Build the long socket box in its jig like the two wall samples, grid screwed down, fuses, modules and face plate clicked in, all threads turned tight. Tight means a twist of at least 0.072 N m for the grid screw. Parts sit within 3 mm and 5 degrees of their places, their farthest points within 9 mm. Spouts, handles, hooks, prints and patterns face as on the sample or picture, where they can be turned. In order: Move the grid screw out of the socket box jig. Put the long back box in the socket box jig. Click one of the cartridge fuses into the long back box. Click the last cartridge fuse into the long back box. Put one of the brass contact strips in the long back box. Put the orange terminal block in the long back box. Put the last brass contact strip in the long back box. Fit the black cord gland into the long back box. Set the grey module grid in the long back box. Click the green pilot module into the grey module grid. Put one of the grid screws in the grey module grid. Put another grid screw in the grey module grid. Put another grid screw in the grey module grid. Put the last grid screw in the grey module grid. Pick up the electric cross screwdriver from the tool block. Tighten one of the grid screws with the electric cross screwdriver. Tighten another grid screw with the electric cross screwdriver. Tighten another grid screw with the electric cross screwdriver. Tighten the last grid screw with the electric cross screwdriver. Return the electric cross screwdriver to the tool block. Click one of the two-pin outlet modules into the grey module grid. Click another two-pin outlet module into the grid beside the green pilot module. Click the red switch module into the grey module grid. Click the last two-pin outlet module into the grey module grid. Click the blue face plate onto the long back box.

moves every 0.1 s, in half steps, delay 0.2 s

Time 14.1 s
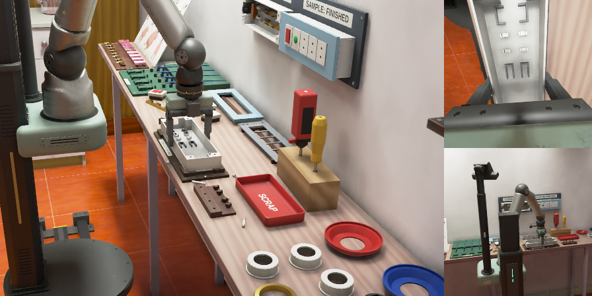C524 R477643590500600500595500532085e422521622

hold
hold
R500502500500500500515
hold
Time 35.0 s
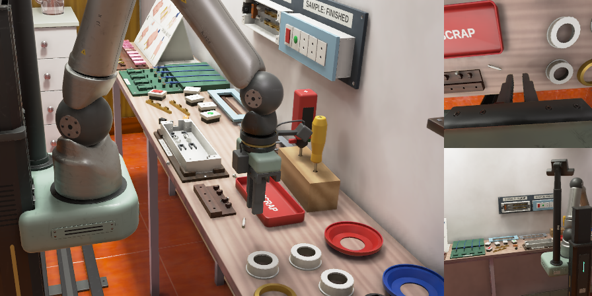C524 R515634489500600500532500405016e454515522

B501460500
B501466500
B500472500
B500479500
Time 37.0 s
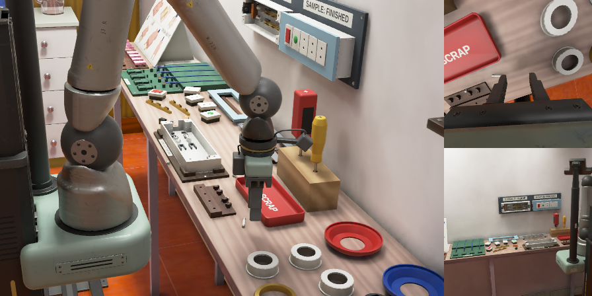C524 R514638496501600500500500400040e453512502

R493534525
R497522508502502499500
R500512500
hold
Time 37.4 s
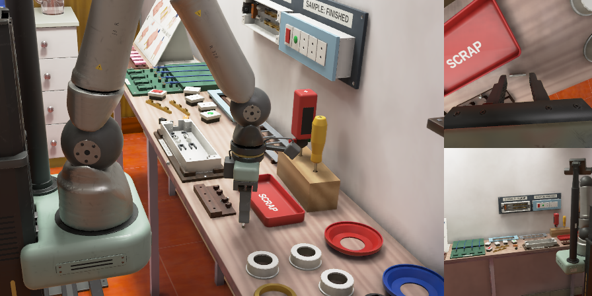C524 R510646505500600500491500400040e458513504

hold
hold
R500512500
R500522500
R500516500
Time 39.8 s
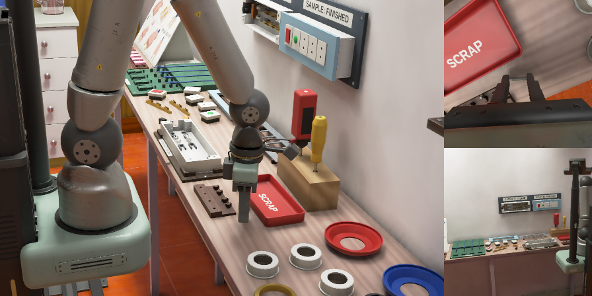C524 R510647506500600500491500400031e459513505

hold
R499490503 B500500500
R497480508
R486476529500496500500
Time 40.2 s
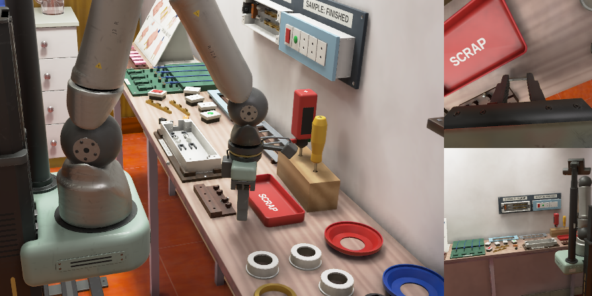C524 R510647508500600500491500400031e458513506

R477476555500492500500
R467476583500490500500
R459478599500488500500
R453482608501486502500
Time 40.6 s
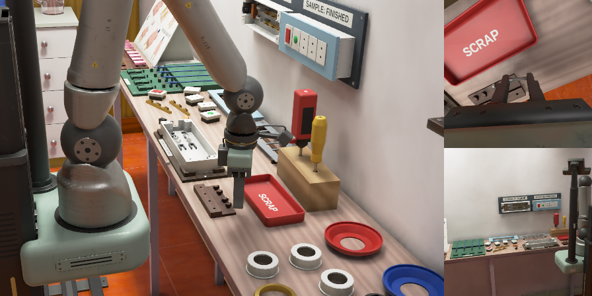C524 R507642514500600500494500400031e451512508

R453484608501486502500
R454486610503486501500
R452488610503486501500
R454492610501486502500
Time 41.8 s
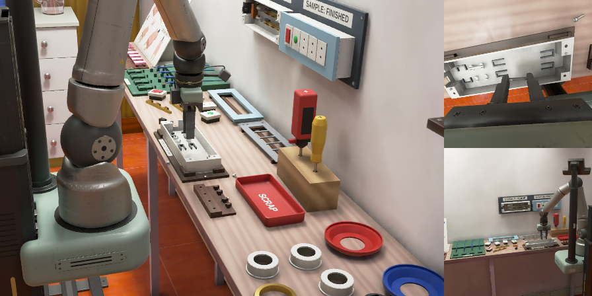C524 R476635586500600499525499403031e453514525

R480532547
R491528521
R498520505502498499500
hold
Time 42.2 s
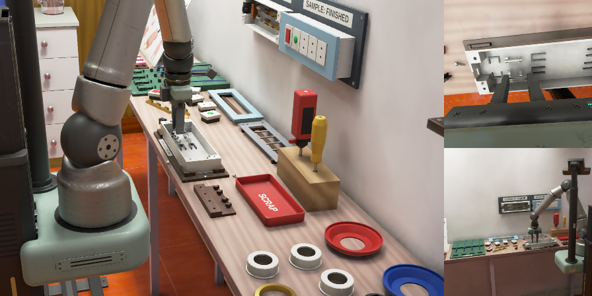C524 R469641603500600499531499405031e460520539

hold
hold
R500506500
R500510500
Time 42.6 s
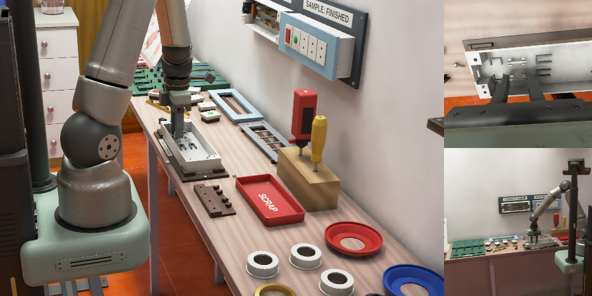C524 R469643604500600500532500405031e461521541

R500512500
R500512500
R500514500
R500518500
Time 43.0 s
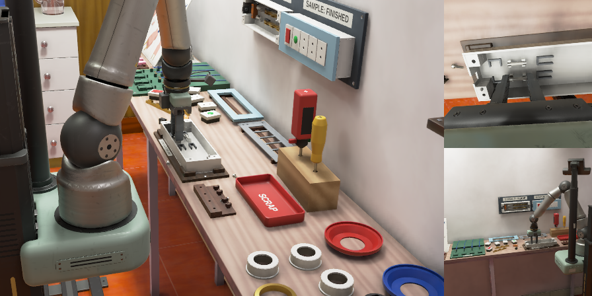C524 R469645604500600500532500405031e461521542

R500524500
R501524497
R501526497
hold
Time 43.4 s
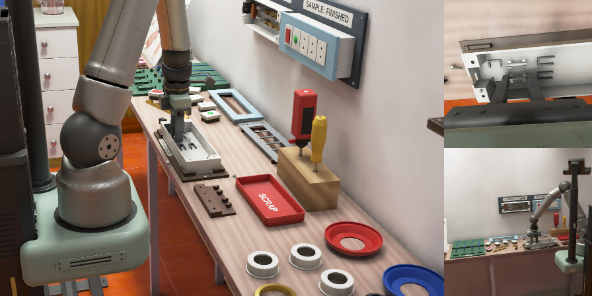C524 R469646604500600500532500405031e462522542

hold
hold
R499510498
R499500498
R499498498
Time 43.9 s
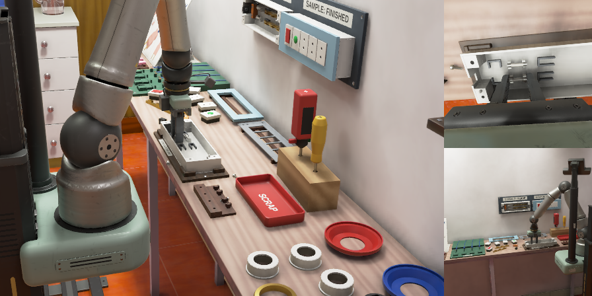C524 R469647604500600501532500405031e462522543

R500498500498500501510
R500498500498500501505
R500496500
R500484500
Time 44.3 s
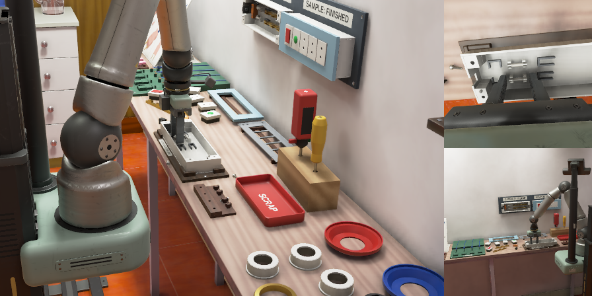C524 R469646604500600500532500405041e462522542

R501470502500498500500
R500460515500488500500
R499456535500476500500
R496464560500458500500
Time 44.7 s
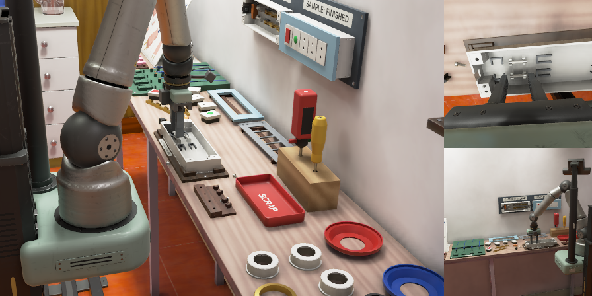C524 R469643604500600500533500406036e461521540

R495476578500444500500
R494486587500438500500e537534548
R495492588500436500500e539542553
R497498588500436500500e534546555
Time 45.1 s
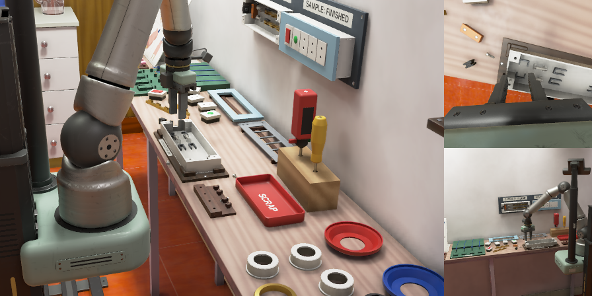C524 R468634619500600499564500424036e463523544

R495502588502438499480e528550558
R494504587502438499500
R494506587500436500500
R495510588500436500500
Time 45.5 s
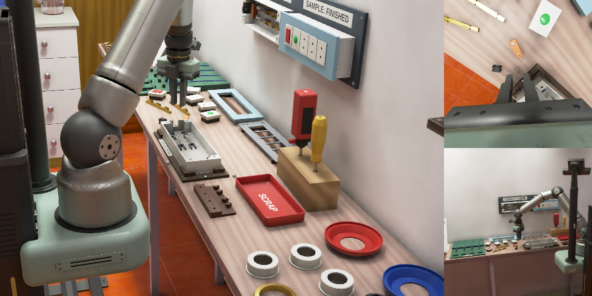C524 R467634636500600499591500458018e471533556

R495516588502438499500
R494520587502438499500
R494524585500438500500
R497530577500444500500
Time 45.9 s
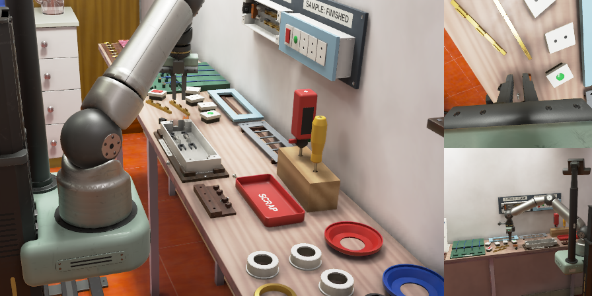C524 R466636656500600499600500505016e474548571

R496534564502454499500
R498532538502472499500
R500526515502488499500
R502514504
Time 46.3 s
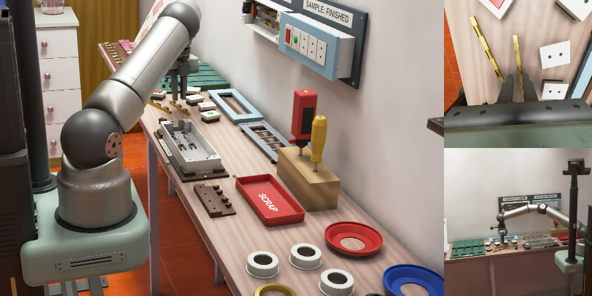C524 R465643674500600499588500548016e471566585

hold
hold
hold
R500512500
R502522499
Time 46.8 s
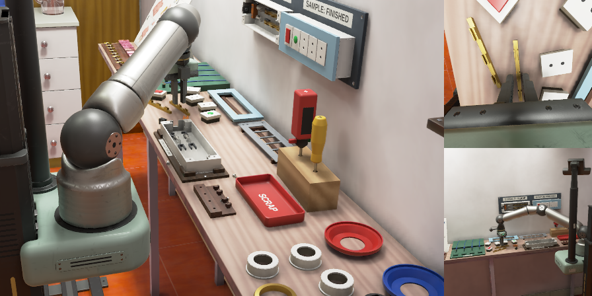C524 R465646675500600500586500551016e471569586

R503524501
R500516500
R498510501
hold
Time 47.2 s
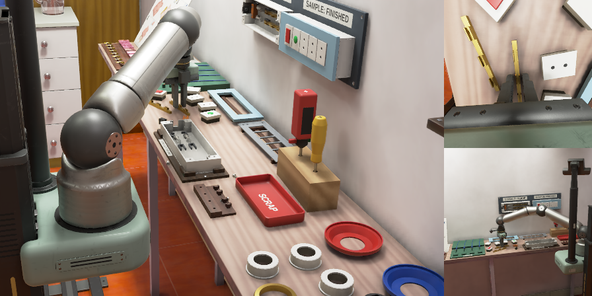C524 R466649675501600500586500551016e471570587

hold
R500500500501500502484
hold
hold
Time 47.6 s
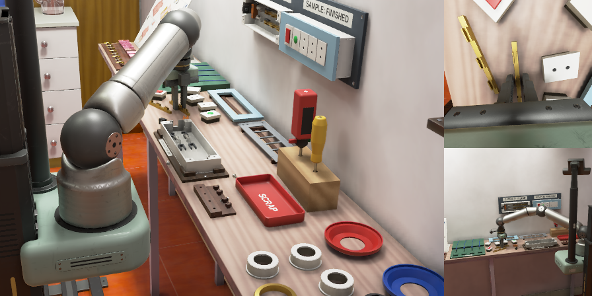C524 R466651675500600500586500551016e471571587

hold
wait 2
R499490498
R500480496
R504466483501502497500
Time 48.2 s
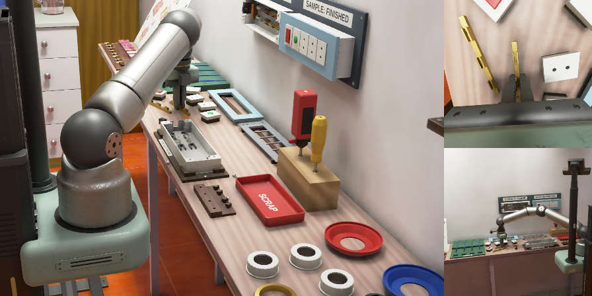C524 R466651675500600500586500551007e471571587

R509456464502504495500e520448464
R515454431504504494500e531418438
R521462403506506493500e528398415
R521470388505508491500e518398406
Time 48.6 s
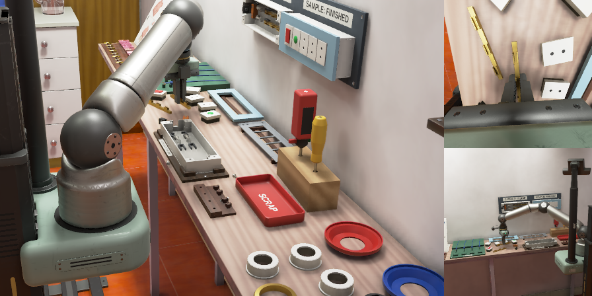C524 R466644670502600501587498549007e473563582

R521480383505508491500
R523488382505508491500
R523492382504508490500
R523496382504506490500
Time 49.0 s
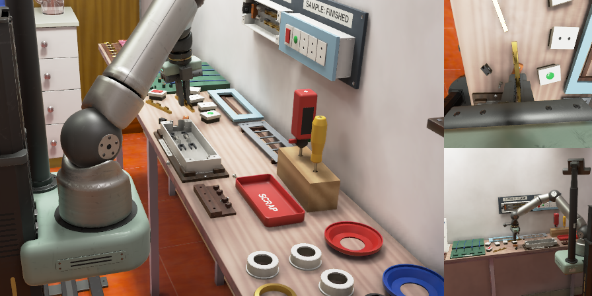C524 R472637644510599507589488544007e477541562

R522498381504506490500
R525502382504508490500
R523504382504508490500
R523508382504508490500
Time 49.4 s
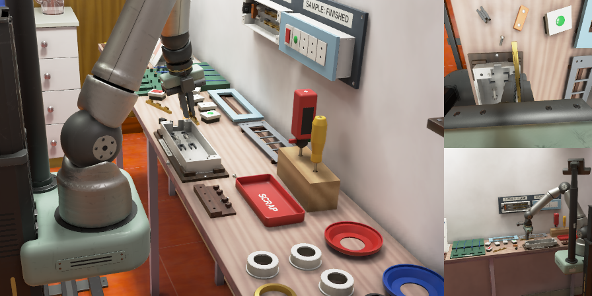C524 R476636621517598510590480539007e470525542

R522514385504508490500
R521520398504508490500
R517522415503506492500
R509524449
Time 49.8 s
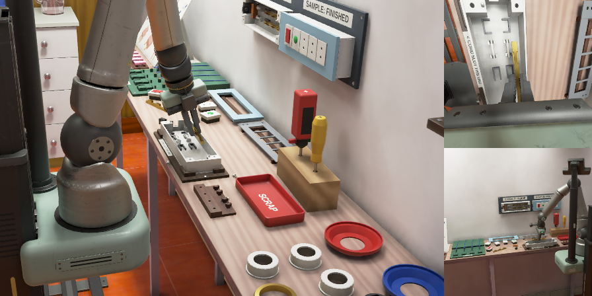C524 R482639591527595513590470531007e457515526

R504522479499502498500
R502512495
hold
R500500500
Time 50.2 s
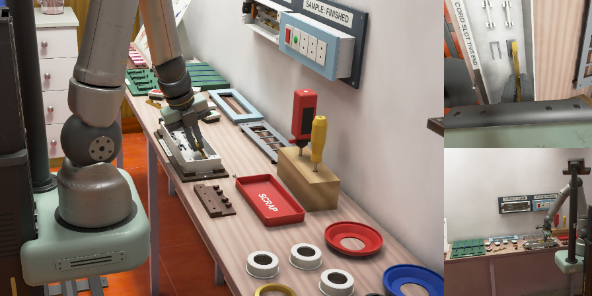C524 R484643582530594514590467529007e453514523

hold
hold
R501504502502500499500
R501508502
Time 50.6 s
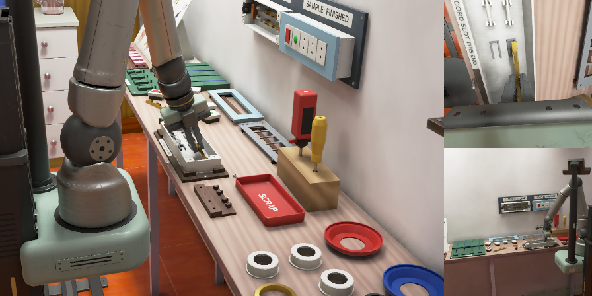C524 R484643582530594514590467529007e453514524

R499508503
R500508500
R501508497497500497500
R500506496493498499500
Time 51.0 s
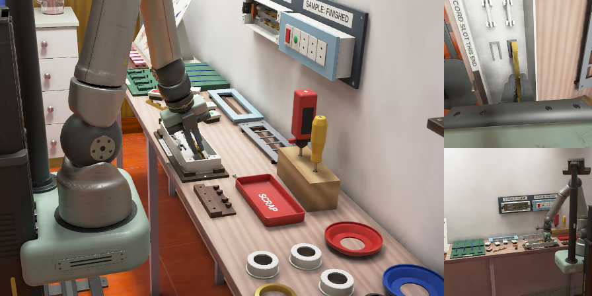C524 R484645582531594514590467528007e454514525

R499502498492500506500
R499502498493500514500
R499502498492500523500
R500502500490500528500
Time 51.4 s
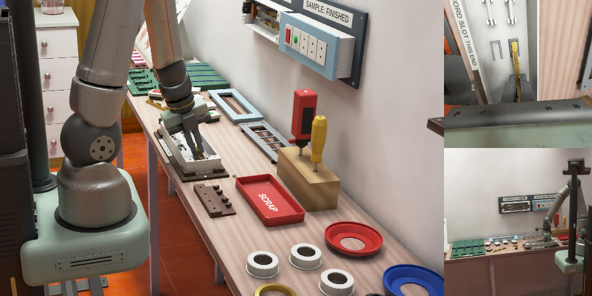C524 R484646581530595510590469530007e456515526

R501504502489500531500e571522488
R501506502489500531500
R503508501494500522500
R501510502
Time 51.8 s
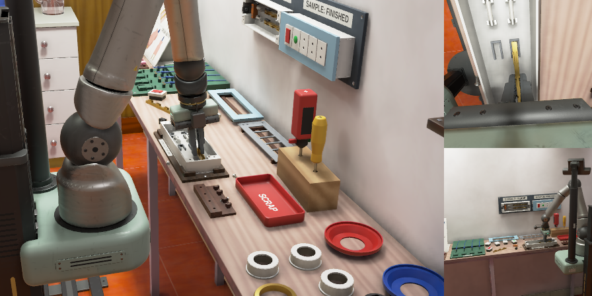C524 R484647582507600502595493532007e467518524

R500510500
R500504500
R500502500
hold
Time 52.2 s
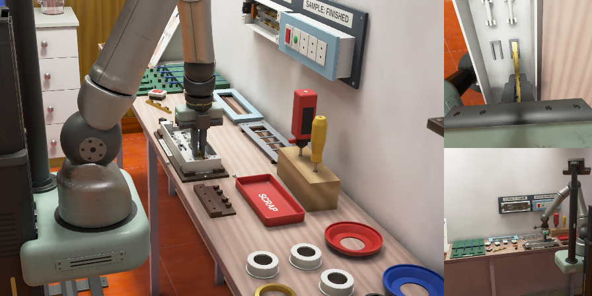C524 R484648582500600500595500532007e474521523

hold
R500500500500500500500
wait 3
R500500500500500500510
R500500500500500500506
hold
hold
R500496500
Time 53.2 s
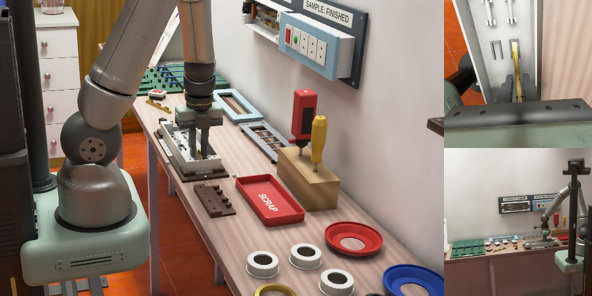C524 R484648582500600500595500532013e474521523

R500482500
R500466506
R497458523499504498500
R491458547499508498500
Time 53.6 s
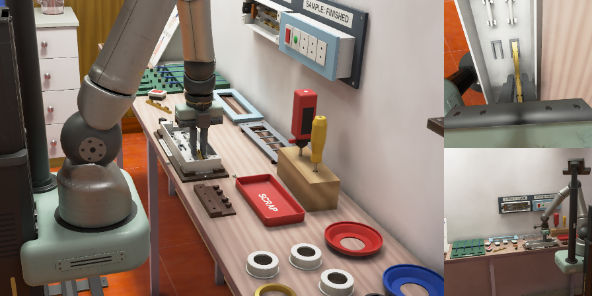C524 R484646582500600500595500532013e473520522

R484468578500512500500
R481478601501518502500
R479488612500520500500
R478496615500520500511
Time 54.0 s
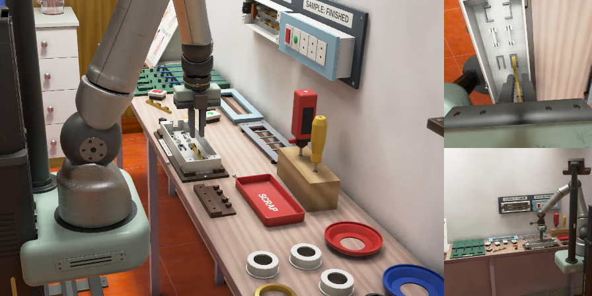C524 R483638589501600500596499528013e471519525

R478504615500520500500
R477508613500520500500
R477512613502520499500
R479520608502518499500
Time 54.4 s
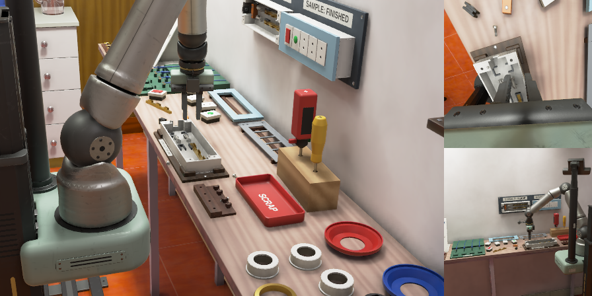C524 R477636618500600499599500511024e476528542

R482530592500516500500e505558576
R486534571500512500500
R494530539503506501500
R497522514
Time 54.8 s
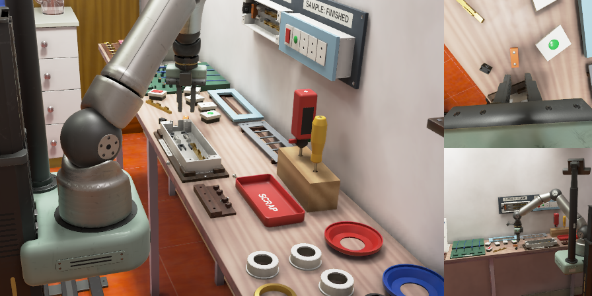C524 R473640641500600499600500497024e477540561

R502512504502500499500
hold
hold
hold
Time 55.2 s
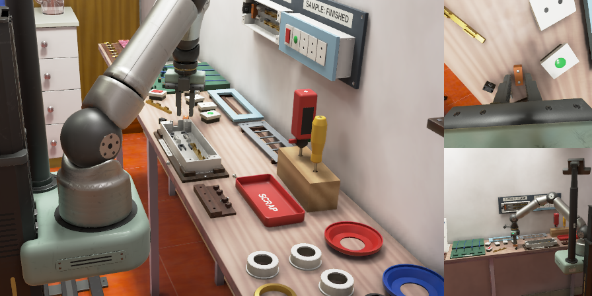C524 R472645646500600500600500494024e477545566

hold
R501510497
R501518497
R502518499
R500514500
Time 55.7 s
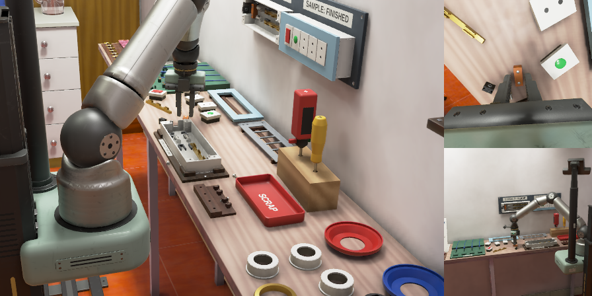C524 R472646646500600500600500494024e477545566

R500508500
hold
R500500500500498500482
hold
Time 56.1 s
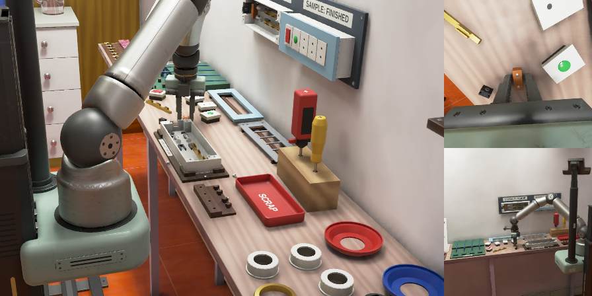C524 R472649646500600500600500494024e478546567

R500500500500500500500
hold
hold
hold
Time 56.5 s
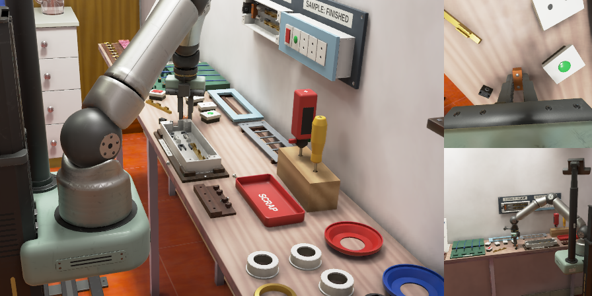C524 R472649646500600500600500494015e478547567

R499488498500502500500
R500474494501506502500
R498462479500522504500
R498458464498538505500
R496460454499548507500
